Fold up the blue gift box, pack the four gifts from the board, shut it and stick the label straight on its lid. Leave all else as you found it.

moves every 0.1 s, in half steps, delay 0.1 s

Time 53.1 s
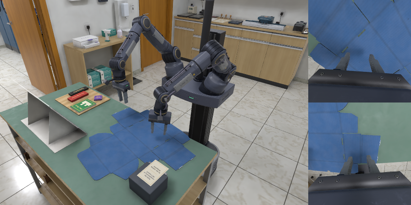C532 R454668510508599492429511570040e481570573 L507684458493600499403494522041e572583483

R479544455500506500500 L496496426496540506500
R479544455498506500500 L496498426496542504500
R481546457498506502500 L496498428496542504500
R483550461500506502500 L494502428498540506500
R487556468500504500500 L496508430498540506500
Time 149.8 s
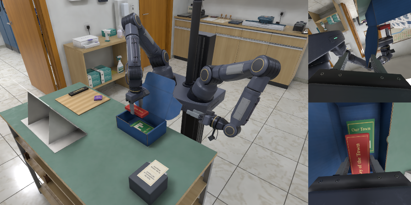C532 R476669492500600500434500424054e469561553 L550660480424501566441457432064e619587457

hold
hold
R498498504
R496498504 L498498504
hold
hold
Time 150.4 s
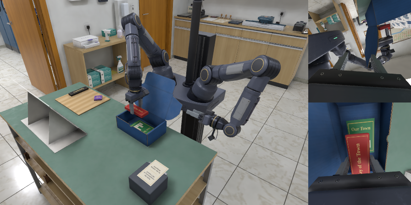C532 R476669492500600500434500425054e469561553 L550660480424501566441457432064e619587457

hold
R521506473
R540516447
R534542451
R521566471
R508576492
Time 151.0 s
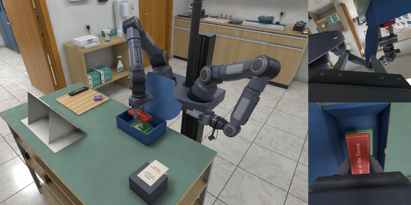C532 R482676483500600501434500425054e471568541 L550660480424501566441457432064e619587457

R502572500
R498554504
R498536504500500500515e489524484
R500516504
R500504502
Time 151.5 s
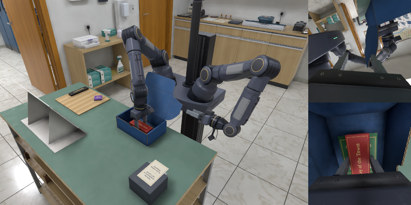C532 R482691482500600501434500425054e470575535 L550660480424501566441457432064e619587457

hold
hold
hold
hold
hold
R500454502
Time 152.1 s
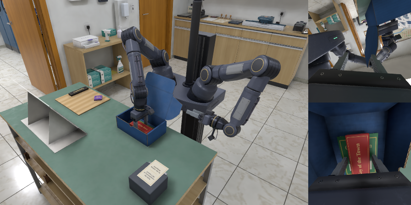C532 R483691482500600500434500425069e470575535 L550660480424501566441457432064e619587457

R498408504
R490392512
R477406525
R453432544500510500500
R434460562500522500497
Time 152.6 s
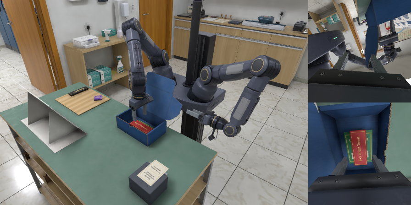C532 R479669485500600500434500425069e469563550 L550660480425501566441457432064e619587457

R424480570500528500500
R420488573500530500500
R420490573500530500500
R418490575500530500500
R420490573500528500500
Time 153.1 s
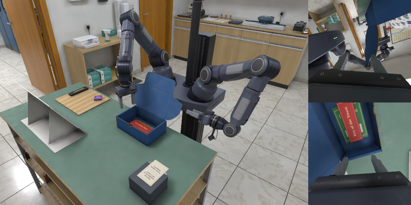C532 R460665502500600500418500443066e465558564 L550660480425501566441457432064e619587457

R420492573502528500500
R422492573502528500500
R420490573500530500500
R418490573500530500500
R420490573500530500500
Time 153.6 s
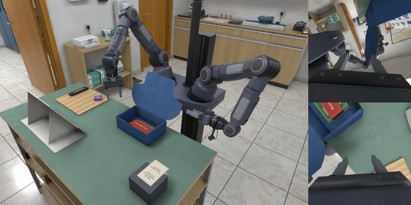C532 R439662521500600500406500467066e463556578 L550660480424501566441457432064e619587457

R422494571500528500500
R418498575500530502500
R420502575500530502500
R422506571500528500500
R420512573500528500500
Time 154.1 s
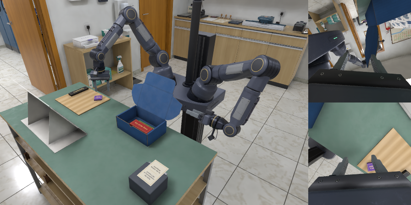C532 R417661540500600500400500495066e461557586 L550660480424501566441457432064e619587457

R422514571500528500500
R422512571500530500500
R422512573500530502500
R422514573500528502500
R422514573500528500500
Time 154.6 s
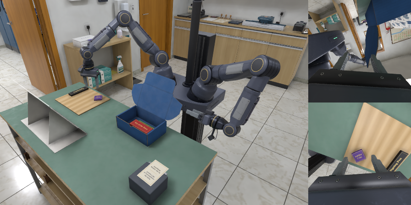C532 R393665562500600500403500525066e451564590 L550660480424501566441457432064e619587457

R422512569500528500500
R422512571500530502500
R422514573500530502500
R422514573500530500500
R422512571500528500500
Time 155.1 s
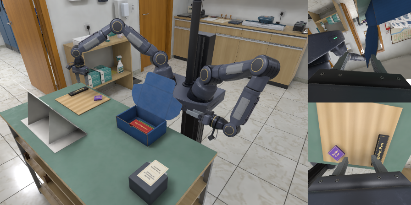C532 R374669579500600500412500548066e442574592 L550660480424501566441457432064e619587457

R428512566500526502500
R455508543500518502500
hold
R500496500
hold
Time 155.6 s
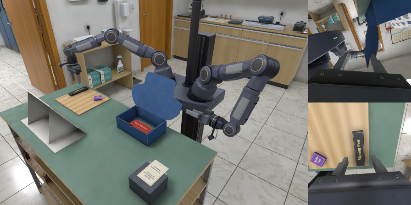C532 R359672591500600499422501563066e434589594 L549660480424501566440457432064e619587457

hold
hold
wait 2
R504496500 L504500500
hold
R502498500
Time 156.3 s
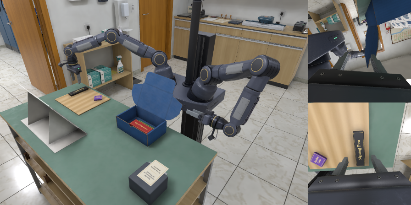C532 R359671591500600500422500563066e434588594 L550660480425501566440457432064e619587457

hold
hold
R502534502
R502572502502502500500
R502586502
R502576502
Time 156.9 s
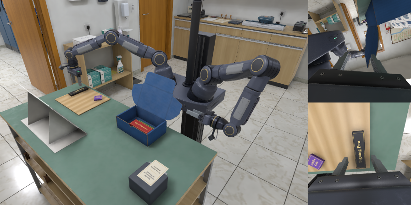C532 R359679591500600500423500563066e432592594 L550660480424501566441457432064e619587457

R502556502
R502534502
R502516500
hold
hold
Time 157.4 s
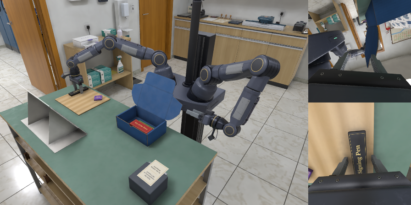C532 R359693591500600500423500564066e429599593 L550660480424501566440457432064e619587457

R502498502500500500463
hold
hold
hold
hold
hold
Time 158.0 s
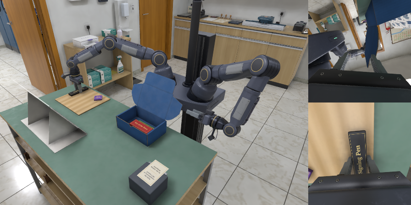C532 R359693591500600501423500564039e429599593 L550660480424501566440457432064e619587457

hold
hold
R514456494
R531418483500498500500
R553418464500490500500
R570446446500478500500
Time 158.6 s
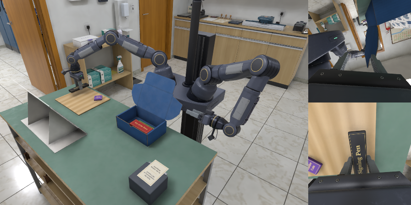C532 R363682589500600501422499562039e433591593 L550660480425501566440457432064e619587457

R578468433500472500500
R580478433500470498500
R582484431500468498500
R582484431500468500500
R584484431500468500500
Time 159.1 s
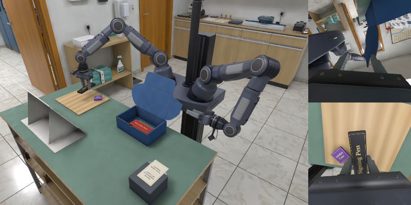C532 R387675569500600501407499536039e447569589 L550660480425501566440457432064e619587457

R582482431500468498500
R582482429500468498500
R582484431500468498500
R582484433498468498500
R582484431498468500500
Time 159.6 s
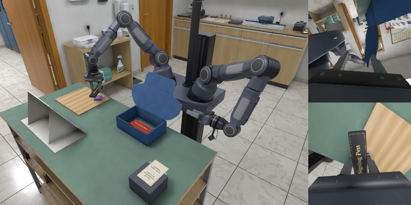C532 R409671550500600501400500507039e456561586 L550660480425501566440457432064e619587457

R582484431500468500500
R582484431500468500500
R582484431500468498500
R582484433500468498500
R580484433500470500500
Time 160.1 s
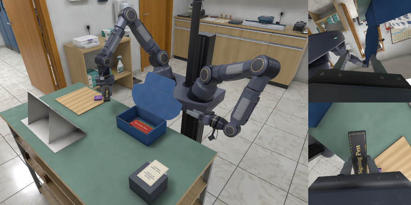C532 R431667531500600501403500476039e462556581 L550660480425501566441457432064e619587457

R580484431500470500500
R582484431500468498500
R582486431498468498500
R580490433498468500500
R580494433500468500500
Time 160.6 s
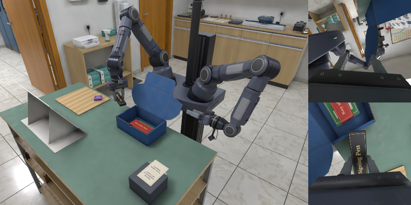C532 R453663512500600500414500449039e466556572 L550660480424501566441457432064e619587457

R580506433500470500500
R580518433498468500500
R576524436498468498500
R572526440500472498500
R545518465500482500500
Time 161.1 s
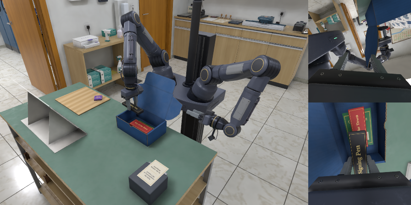C532 R472667495500600501431501428039e468559558 L550660480424501566441457432064e619587457

R516504491
hold
R498498504
L500498502
hold
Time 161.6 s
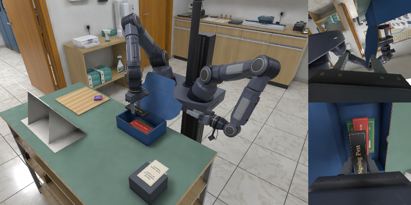C532 R476669492500600501435501424039e469561553 L550660480424501566441457432064e619587457

R498498504
R496500504 L498498504
R498500504
hold
hold
R519502475
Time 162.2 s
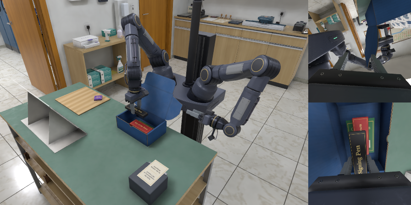C532 R476669492500600501434501424039e469561553 L550660480424501566441457432064e619587457

R534512451
R535534453
R523552469
R512560488
R504558498
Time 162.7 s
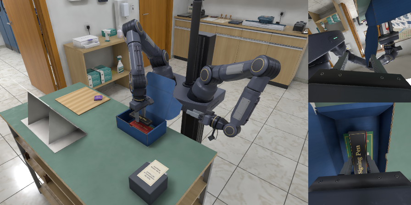C532 R482678482500600501434501424039e471567542 L550660480424501566441457432064e619587457

R500544504
R500528504498500500515
R500514504
R498504502500500500500
hold
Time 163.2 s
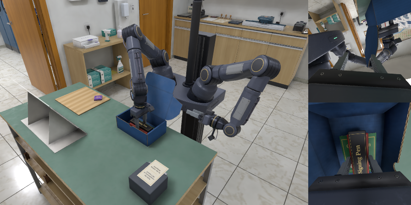C532 R482687482500600500434500424054e471573536 L550660480424501566441457432064e619587457

R500498502
hold
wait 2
R498456504
R494414506
R483404523500502500500
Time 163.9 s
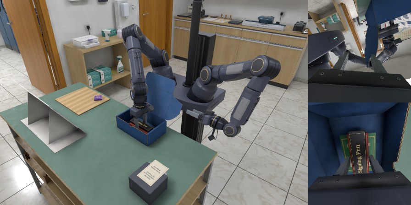C532 R482681482500600500434500425054e471568541 L550660480424501566441457432064e619587457

R465420541500506500500
R448448558500510500500
R434470570500514500528
R430484576500518500500
R430486576500518500500
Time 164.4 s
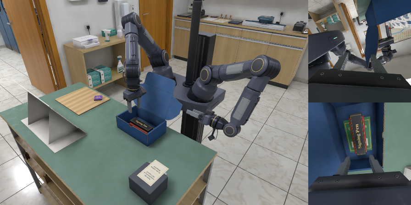C532 R471666494500600500429500429054e468560556 L550660480425501566441457432064e619587457

R430488576502518500500
R428488578502518500500
R430488576500518500500
R428488576500518500500
R430494576500516500500
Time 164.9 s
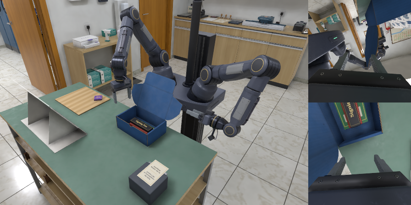C532 R450662516500600500417500444082e465555577 L550660480425501566441457432064e619587457

R428500578500518500500
R430506576500518500500
R430510574500518500500
R430514576500518500500
R428518578502518502500
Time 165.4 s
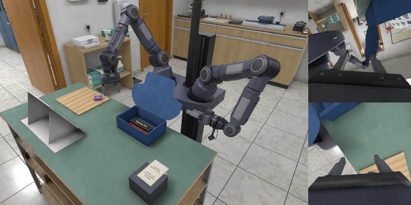C532 R431663536501600500409501458082e464555587 L550660480424501566441457432064e619587457

R430518576502516502500
R432518574500518500500
R432518574500518500500
R430518576500518502500
R428516576500518502500
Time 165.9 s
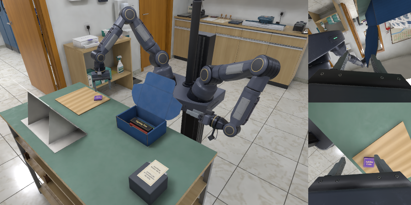C532 R414668554501600500404501472082e459557591 L550660480424501566441457432064e619587457

R434516570500516500500
R461510545500510500500
hold
hold
R502498500
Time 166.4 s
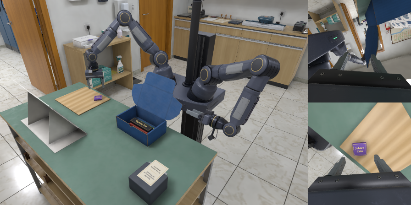C532 R401672568501600500401501483082e454562594 L549660480424501566440457432064e619587457

hold
hold
R502498500
hold
hold
hold
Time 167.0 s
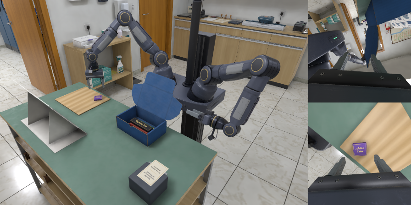C532 R401671568500600500401500483082e454561594 L550660480424501566440457432064e619587457

R502536500
R504572498
R504584500500502500500
R502574500
R502556502
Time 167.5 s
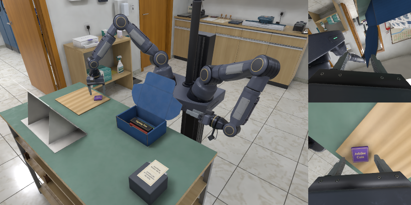C532 R402686567500600500401501484082e449567591 L550660480424501566440457432064e619587457

R502536502
R500516502
hold
hold
R502498502498500500463
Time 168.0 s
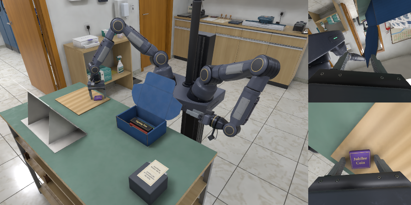C532 R402693567500600500401500484082e444572589 L550660480424501566441457432064e619587457

hold
hold
hold
hold
hold
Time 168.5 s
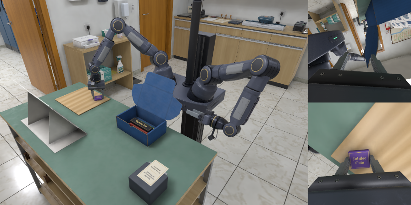C532 R402693567500600500401500484055e444572590 L550660480424501566440457432064e619587457

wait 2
R514456494
R530418485500498500500
R549418464500492502500
R562444444502486500500
R570464430502480498500
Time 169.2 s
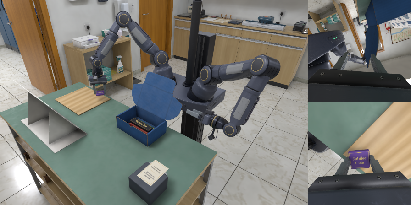C532 R409679562499600500402499480055e453563591 L550660480425501566441457432064e619587457

R574474426500480498500
R576478424498480500500
R574478426500480500500
R574478426500480500500
R574478426500478498500
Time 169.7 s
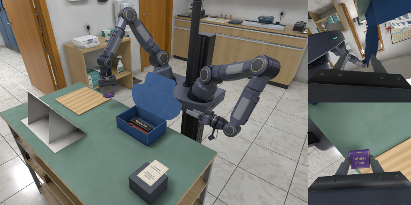C532 R431671539499600500408500460055e462556584 L550660480425501566440457432064e619587457

R574478426500478500500
R574478426500480500500
R576478426498480498500
R574478426498480498500
R572480428500480500500
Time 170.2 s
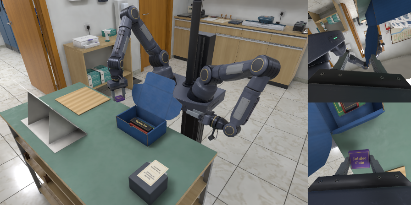C532 R451666518500600500418500443055e466555575 L550660480424501566441457432064e619587457

R574482426500478500500
R574492424498478500500
R574504424498480500500
R572522428500480500500
R568532434500480500500
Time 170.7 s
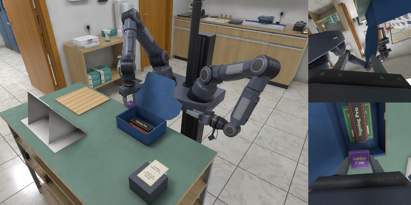C532 R470666497499600501430500428055e469558559 L550660480424501566441457432064e619587457

R543522459498488498500
R514506488
R498498504498500500500
hold
R502500498
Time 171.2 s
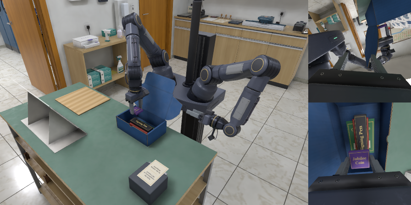C532 R476669492500600500434500425055e470561553 L550660480424501566441457432064e619587457

R519508471
R536518449
R533540455
R517560477
R504554494
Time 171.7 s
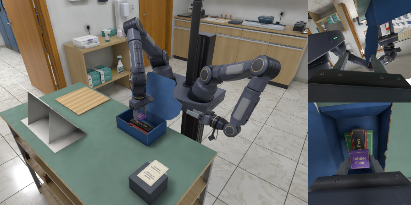C532 R482676483500600500434500425055e472565544 L550660480424501566441457432064e619587457

R500536500500500500515
R500518504
hold
hold
hold
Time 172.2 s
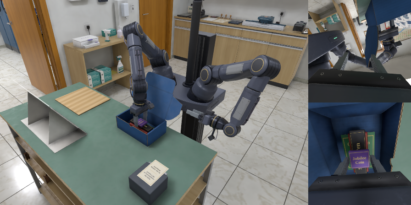C532 R482683483500600501434500425070e472570538 L550660480424501566441457432064e619587457

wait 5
R498498504
hold
hold
hold
R500454506
R498410510500500498500
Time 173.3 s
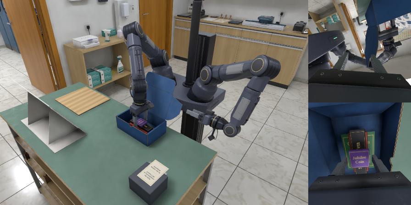C532 R482682483500600501434500425070e472568540 L550660480424501566441457432064e619587457

R497408516504506494500
R497434522510516488500
R495454522513522482500
R495464522515524477494
R495468524515526477500
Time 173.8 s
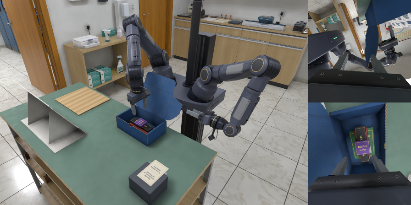C532 R481663487510599507426512434070e469563550 L550660480424501566441457432064e619587457

R495468526515528477500
R495470528515526477500
R495470528517526477500
R495470528517526477500
R495470528517526477500
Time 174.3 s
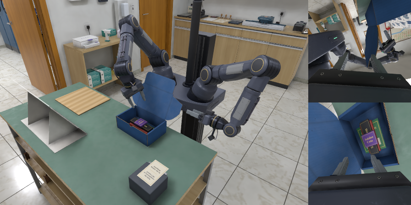C532 R480654494534593516418537457064e464564554 L550660480424501566441457432064e619587457

R493470528515526479500
R495472528515526479500
R495472528515526477500
R495470526517528477500
R493470528517528477500
